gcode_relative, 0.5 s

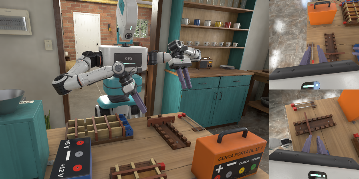R 469 -37 120, 26 47 -85, 87 -48 0, 23. L 493 215 232, 57 0 -82, 1 -100 0, 27. Base. Camera 1165 -422 486, -86 40 -31, 41 91 4

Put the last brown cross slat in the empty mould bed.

T1 G91 G1 X7.1 Y98.1 Z-4.0 A0.0 B0.4 C19.4 S22.9
